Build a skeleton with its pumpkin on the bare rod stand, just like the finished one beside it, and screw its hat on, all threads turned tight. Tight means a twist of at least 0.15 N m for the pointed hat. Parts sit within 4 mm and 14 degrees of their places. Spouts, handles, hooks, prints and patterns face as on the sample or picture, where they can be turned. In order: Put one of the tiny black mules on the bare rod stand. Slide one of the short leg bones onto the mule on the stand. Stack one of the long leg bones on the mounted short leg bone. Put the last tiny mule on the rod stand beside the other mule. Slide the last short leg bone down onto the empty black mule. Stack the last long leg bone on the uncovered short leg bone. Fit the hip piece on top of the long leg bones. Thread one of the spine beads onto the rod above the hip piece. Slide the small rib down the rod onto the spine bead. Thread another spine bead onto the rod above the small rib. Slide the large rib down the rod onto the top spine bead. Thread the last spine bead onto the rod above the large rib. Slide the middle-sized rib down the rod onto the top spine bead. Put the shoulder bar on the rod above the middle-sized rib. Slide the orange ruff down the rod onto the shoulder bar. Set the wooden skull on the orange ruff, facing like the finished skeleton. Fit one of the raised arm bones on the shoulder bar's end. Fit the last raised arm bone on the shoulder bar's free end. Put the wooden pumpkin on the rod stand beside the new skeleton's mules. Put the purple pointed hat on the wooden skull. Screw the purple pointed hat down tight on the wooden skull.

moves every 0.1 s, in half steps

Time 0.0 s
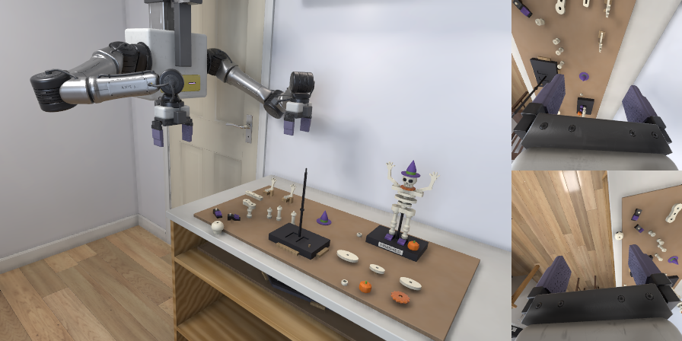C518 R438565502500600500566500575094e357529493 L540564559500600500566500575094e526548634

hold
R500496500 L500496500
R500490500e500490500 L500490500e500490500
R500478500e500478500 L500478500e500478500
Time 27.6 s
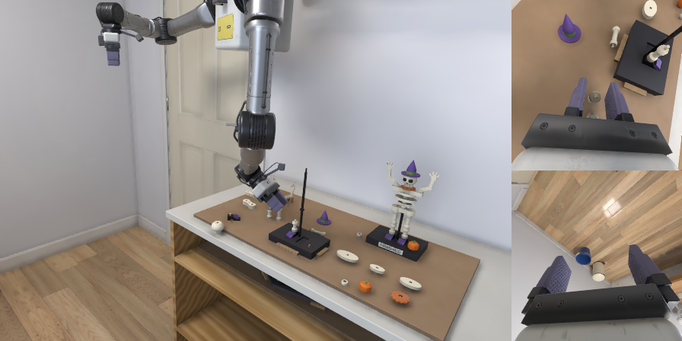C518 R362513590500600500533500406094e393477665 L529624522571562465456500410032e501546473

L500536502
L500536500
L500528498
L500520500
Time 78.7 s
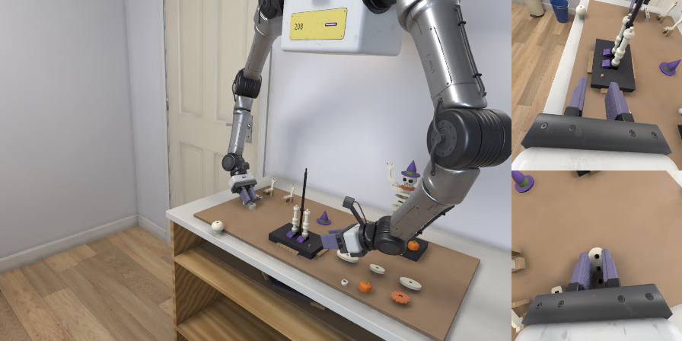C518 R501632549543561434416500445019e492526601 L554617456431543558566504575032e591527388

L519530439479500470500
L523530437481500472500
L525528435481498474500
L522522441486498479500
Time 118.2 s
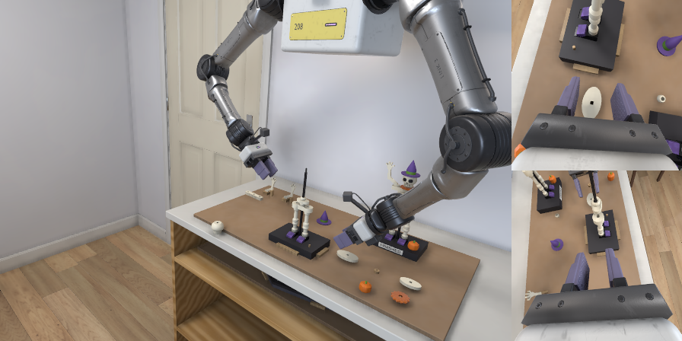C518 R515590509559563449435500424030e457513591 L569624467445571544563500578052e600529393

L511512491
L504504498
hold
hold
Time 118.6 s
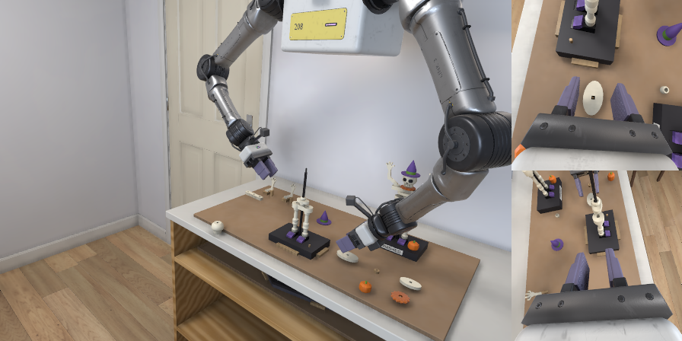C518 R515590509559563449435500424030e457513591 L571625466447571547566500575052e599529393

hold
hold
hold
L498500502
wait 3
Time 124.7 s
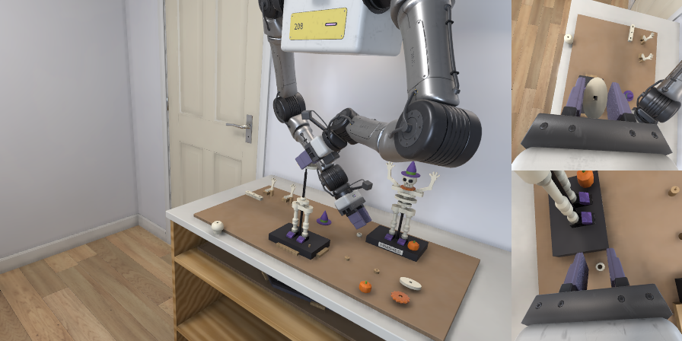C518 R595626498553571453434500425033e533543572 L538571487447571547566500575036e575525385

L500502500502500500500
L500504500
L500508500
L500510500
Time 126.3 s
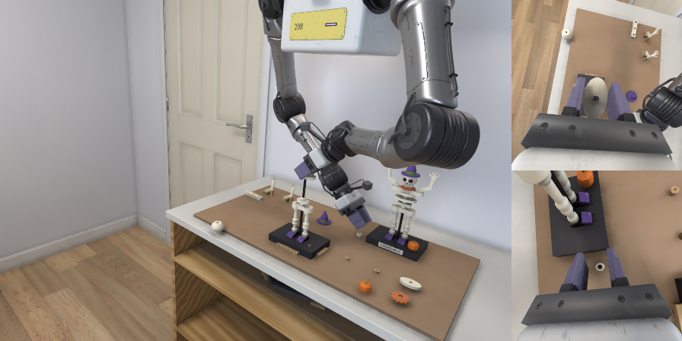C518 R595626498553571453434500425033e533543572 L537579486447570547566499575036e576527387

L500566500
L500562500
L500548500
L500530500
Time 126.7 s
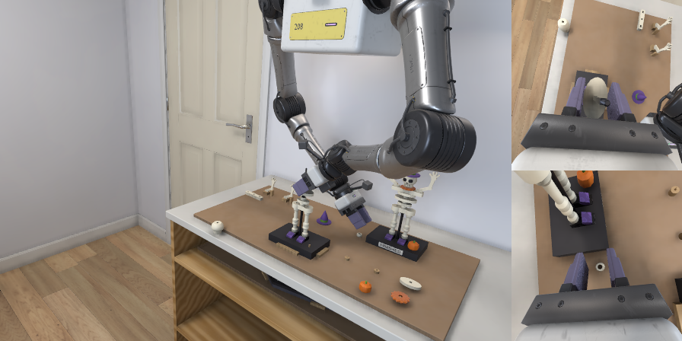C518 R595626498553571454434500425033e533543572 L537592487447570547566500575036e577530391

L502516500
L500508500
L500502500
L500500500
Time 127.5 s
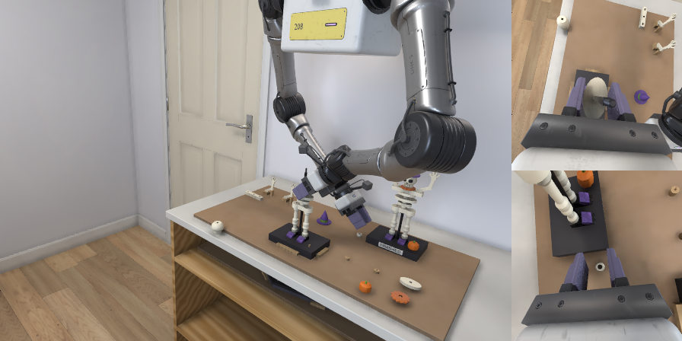C518 R595626498553571453434500425033e533543572 L538595487446570547566500575036e578531391

hold
hold
hold
R498500502 L502498500
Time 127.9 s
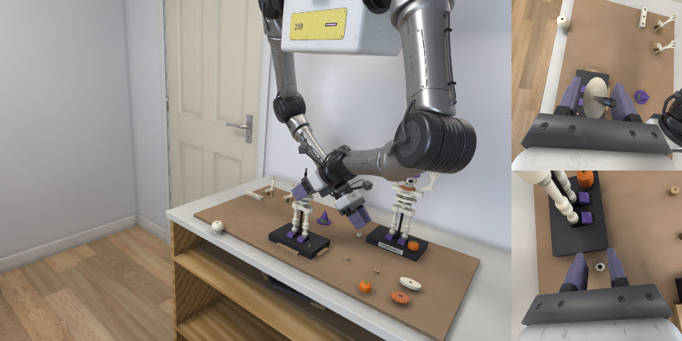C518 R595626498553571453434500425033e533543572 L538595487446570547566500575048e578531391

R487494510500496500500 L511488491
R474488521500492498500 L522480481
R455482533500488496500 L533482474500498500500
R443476547499482494500e390500523 L543492473500496500497
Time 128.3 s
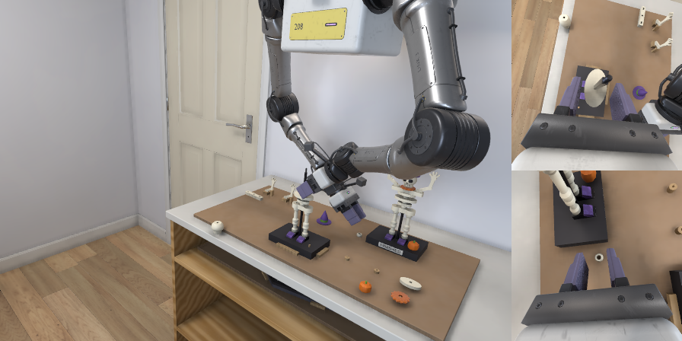C518 R590623502557570456438501421033e524543575 L542592483446570547565500576048e582528388

R434472556499476492500 L559516473500492498500
R426470559497476490500 L571540472500488500500
R426468561495480491500 L582554475500484500500e578498517
R428468558495486491500 L584560476500482500500
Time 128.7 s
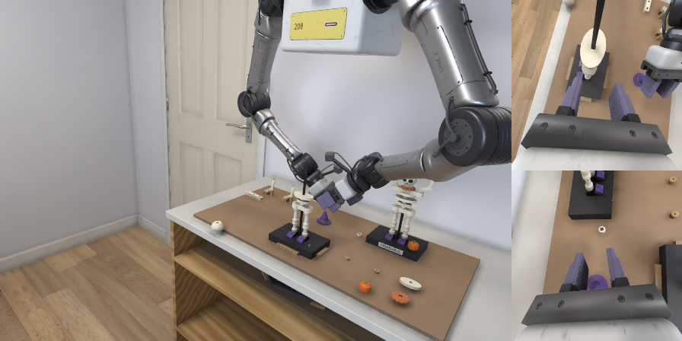C518 R576618513566566464451502413033e496540578 L555598478443570543560500580045e598526389

R430470554495490493500 L580562475500482500500
R435474548494494497500 L582560475500484498500
R452482538496498498500 L579554473498486498500
R468488524498500498500 L576548475498488500500
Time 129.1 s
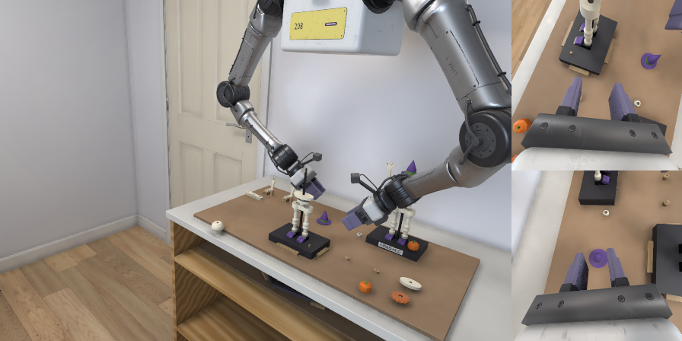C518 R561611525571562466456500410033e477533581 L575612472438571535549500587045e610526394

R487494510 L558536479500490500500
R496498502 L537522488e505504507
L517510494
L506504497
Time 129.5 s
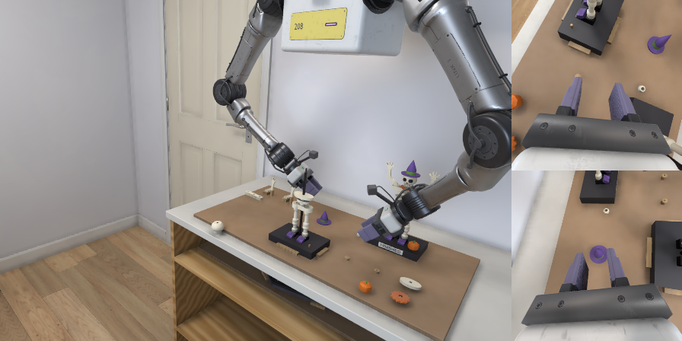C518 R559611526571561465456500410033e475532581 L584617469437570532545500589045e613527397

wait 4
L498500500
hold
hold
hold
B499503496
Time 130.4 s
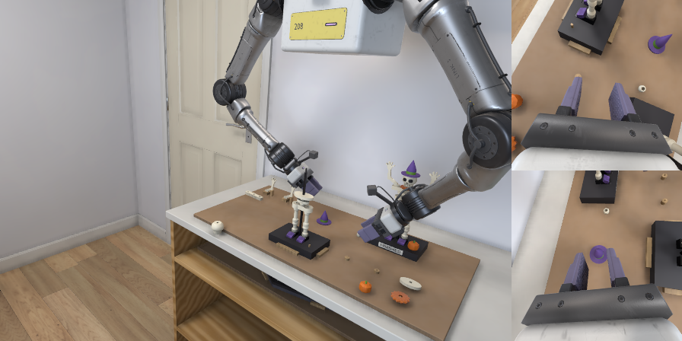C518 R559611526571561465456500410033e475532581 L584618469437571532545500589045e613527397

B497514486
B493529472
B488542459
B484550450
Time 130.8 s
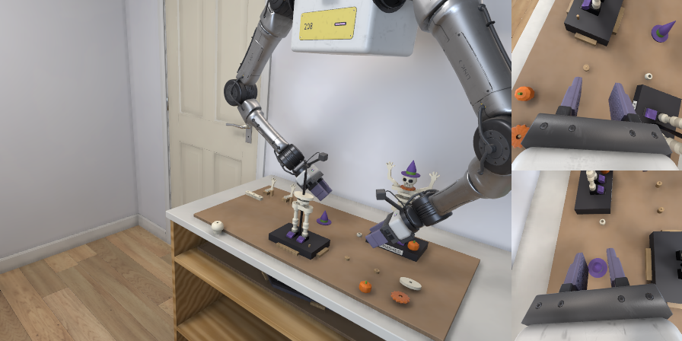C518 R569610518568561460449500414033e490532579 L590618459439571537551500586045e613527385

B481553447
B480550449
B482543455
B485531466
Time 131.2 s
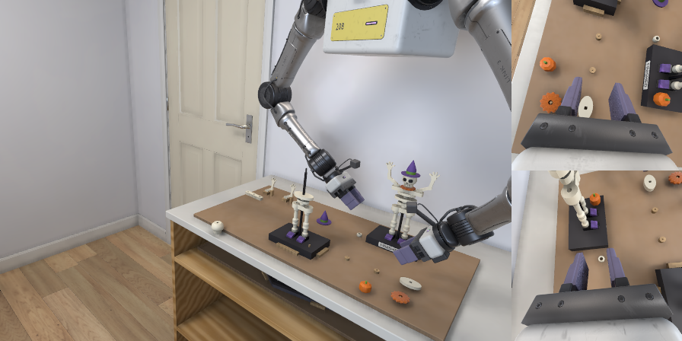C518 R591610502561561450437500422033e521532574 L602618440446571545564500577045e613527364

B490517481
hold
hold
hold
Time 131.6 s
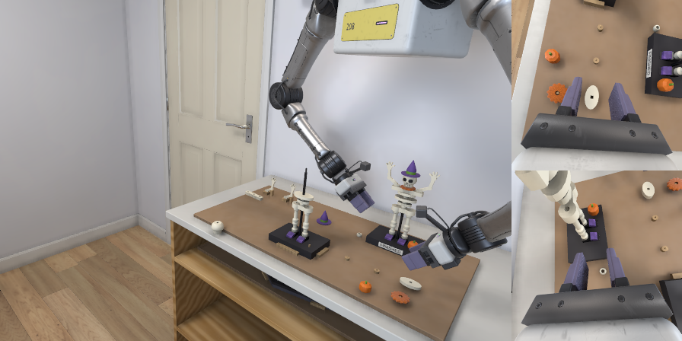C518 R595611498559562448434500425033e528532573 L604618437447570547566500575045e613527359

hold
hold
hold
hold
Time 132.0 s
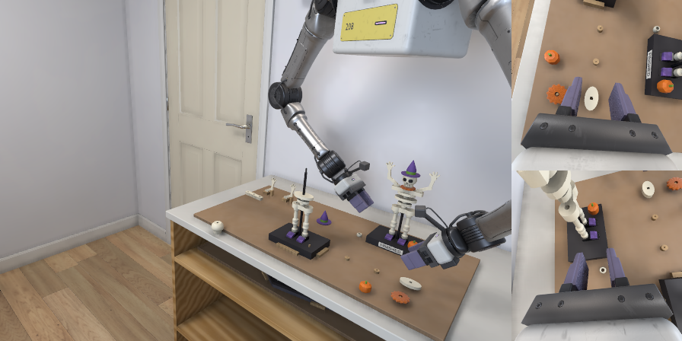C518 R595611499560561448434500425033e528532573 L604618437447570547566500575045e613527360

R500516500 L500516500
R502532500 L502530498
R502550498 L502534498
R502560498 L502530498
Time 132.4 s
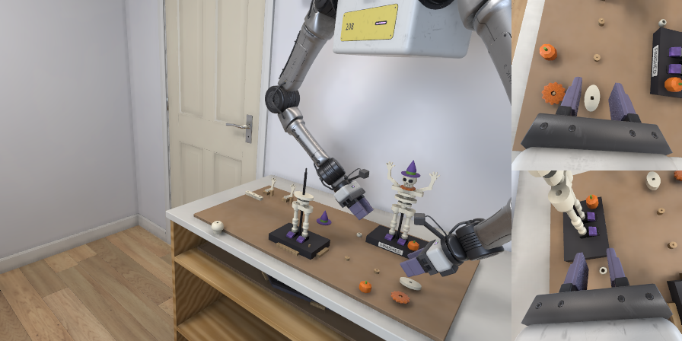C518 R596617499560561448434500425033e525534566 L604623437447570547566500575045e613529362

R498552496 L500518498498498500500
R498536498
R502520502
hold
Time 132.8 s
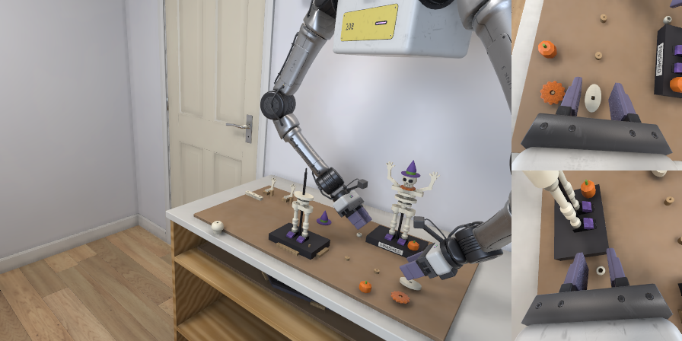C518 R596626498560561448434500425033e520538552 L604625436446571546566500575045e613531364

hold
hold
R500510500
R498524500
R498530498
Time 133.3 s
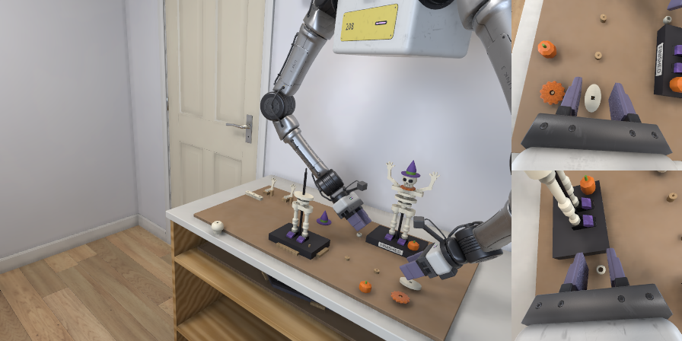C518 R596627498560561448434500425033e520539549 L604625436446571546566500575045e613530364

R498528500e511510477
R500522502
R502516502
R500510498
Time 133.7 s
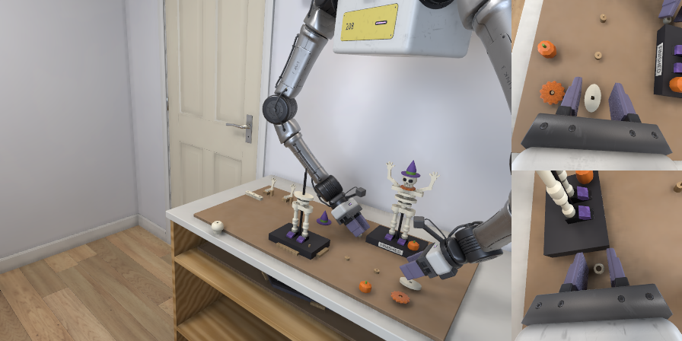C518 R595633498560561448434500425033e522540544 L604625436447571546566500575045e613530364

hold
hold
R500500500500500500467
hold
Re504500514
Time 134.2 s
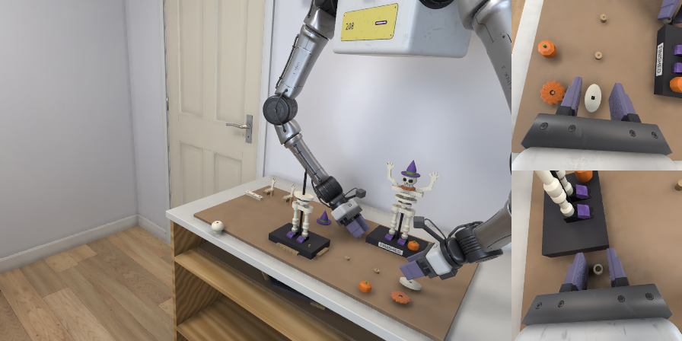C518 R595633498560561448434500425033e522541543 L604625436446571546566500575045e613530364

hold
hold
hold
R500500502
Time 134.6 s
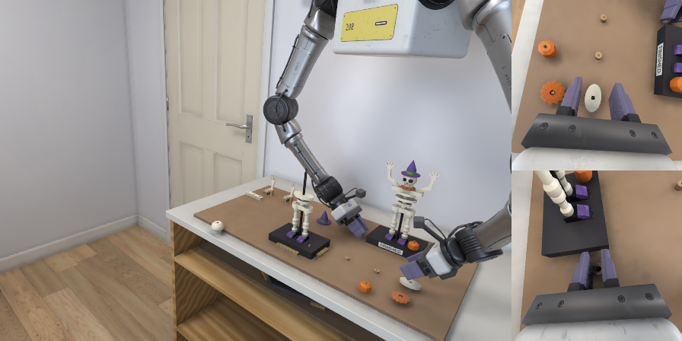C518 R595633498560561448434500425017e523541545 L604625436446571546566500575045e613531364

hold
hold
hold
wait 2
R500482500
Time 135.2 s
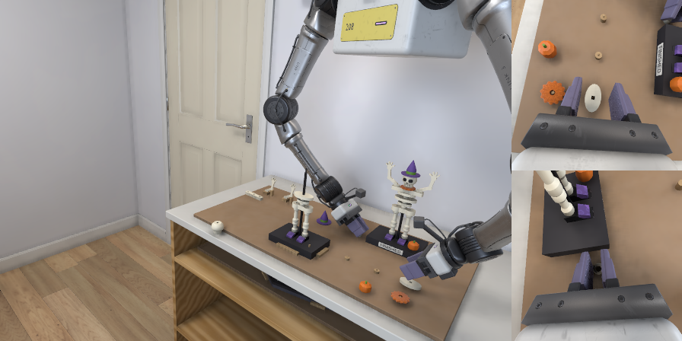C518 R595633498560561448434500425016e523541545 L604625436446571546566500575045e613531364

R496460498
R484436498
R469416491
R456408489
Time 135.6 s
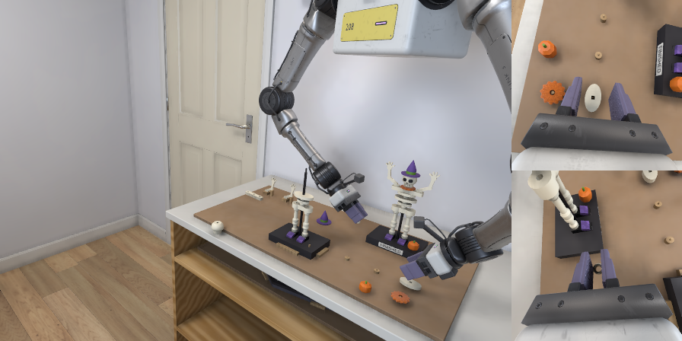C518 R591618497559562449434500424016e519535559 L604625436446571546566500575045e613531364

R450406486
R444408484e468454554
R440410485e460452539
R438414483e453452527
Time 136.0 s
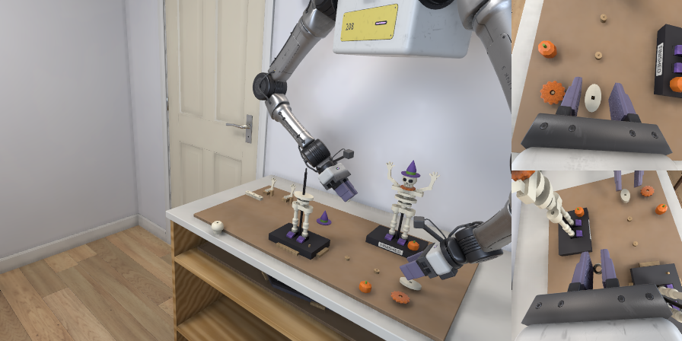C518 R578598494559562448434500425016e513525572 L604625436446571546566500575045e613530364

R436416483e448450520
R430418484500500500500e443446514
R426422484
R422428485
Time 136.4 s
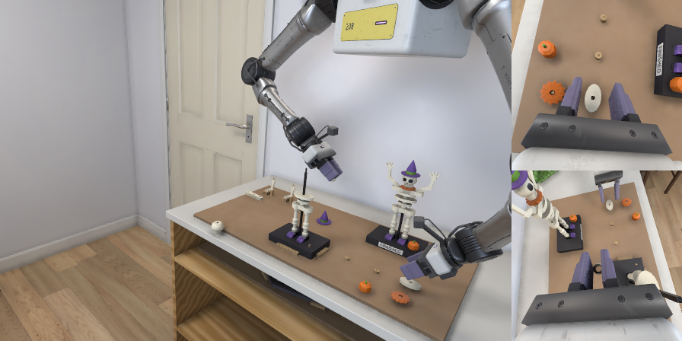C518 R563581491559562448434500424016e502513576 L604625436446571546566500575045e613530364

R420434485
R416442483e434434487
R419452481
R435468477
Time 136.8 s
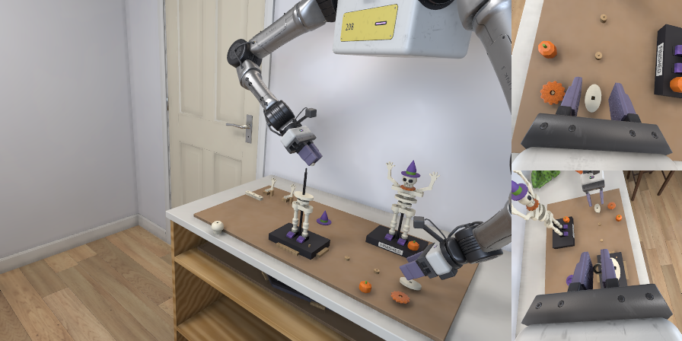C518 R547570487559562448434500425016e488500574 L604625436446571546566500575045e613531364

R457484477
R483502478
R504510481
R509510489
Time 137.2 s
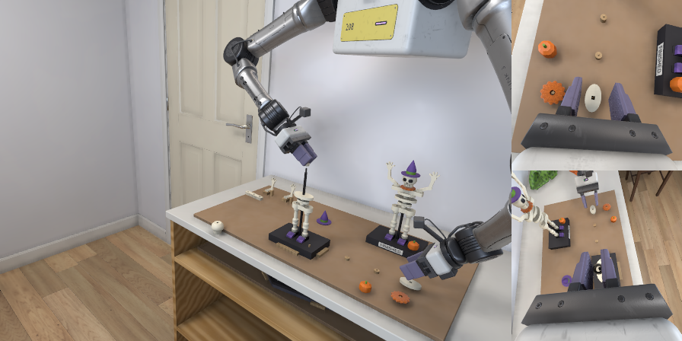C518 R542569483560562449435500424016e485499570 L604625436446571546566500575045e613531364

hold
hold
hold
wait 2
R498502500
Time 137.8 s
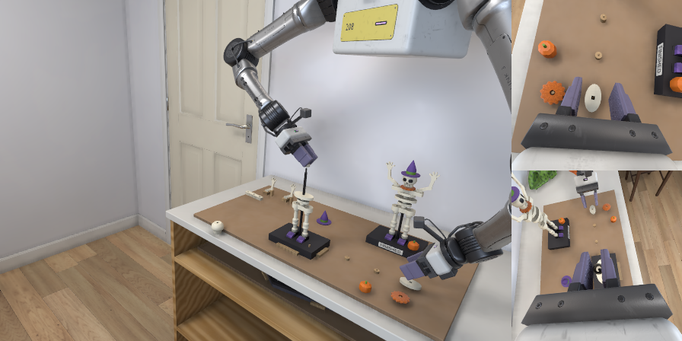C518 R543569482559562448434500425016e486499570 L604625436446571546566500575045e613531364

R498506500
R500510500
R502512500
R500512500
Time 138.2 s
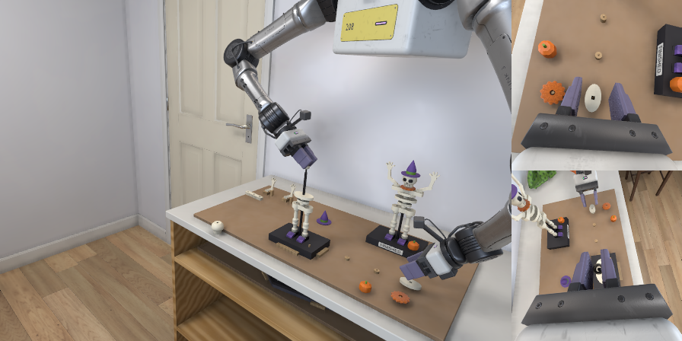C518 R542571482559562448434500425016e486500569 L604625436446571546566500575045e613531364

R498512500e497500492
R500512500
R500510500
R500512502
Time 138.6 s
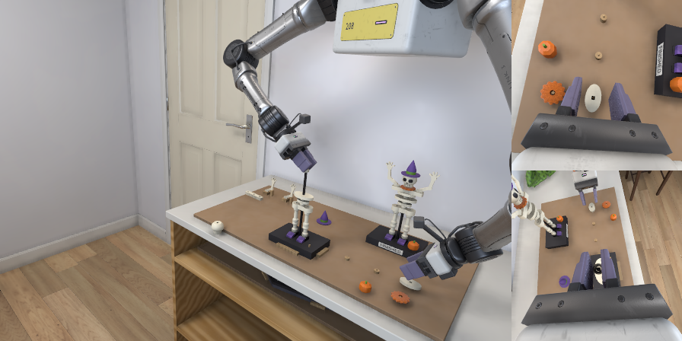C518 R542573482559562448434500424016e486501568 L604625436446571546566500575045e613530364

R500508500
hold
R500500500
hold
hold
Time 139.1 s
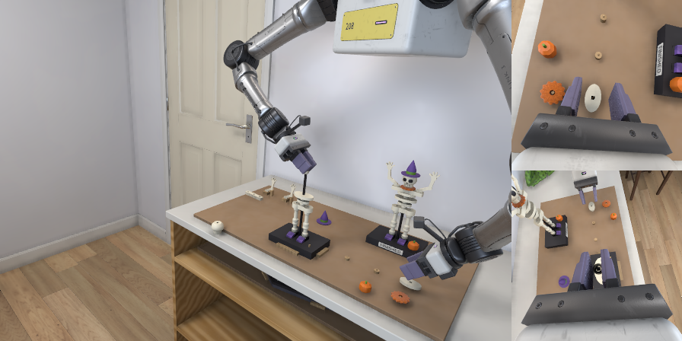C518 R542575482559562448434500425016e486501568 L604625436446571546566500575045e613530364

R500510500
R500524500
R500542500
R500558500
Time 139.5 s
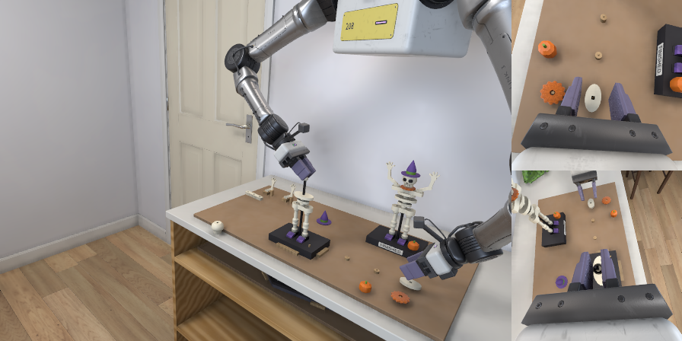C518 R542582482560562448435500424016e487504567 L604625436446571546566500575045e613530364

R500560500
R500548500
R498532500
R500520500
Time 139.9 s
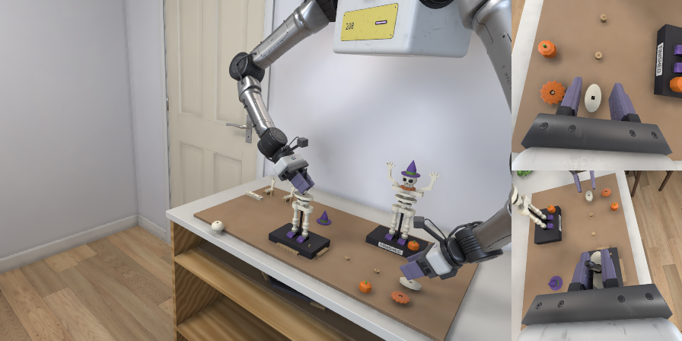C518 R542591482559562448434500424016e491510565 L604625436447571546566500575045e613530364

R500510500
R500504500
hold
hold
R500500500500500500512
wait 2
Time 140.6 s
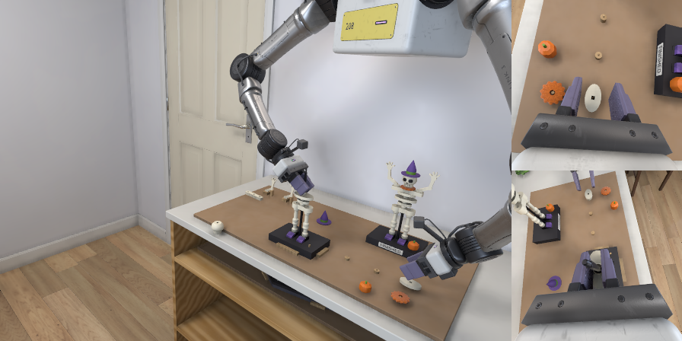C518 R542592482559562448434500424016e492511565 L604625436446571546566500575045e613530364

hold
hold
hold
hold
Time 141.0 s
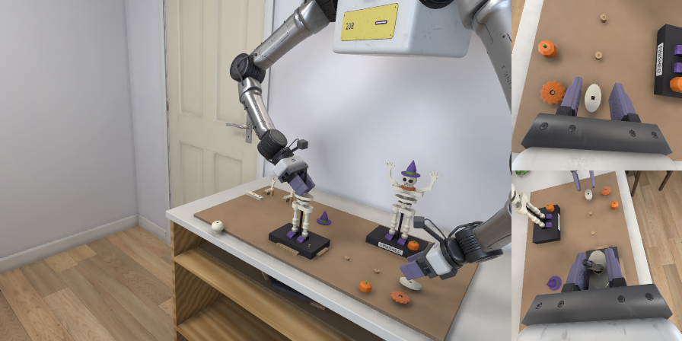C518 R542592482559562448434500424028e492511565 L604625436446571546566500575045e613530364

R493492507 L502508498
R484482516 L502520498
R473482531e493472529 L500526500502500500500
R467488546502500502500e501470540 L500530500
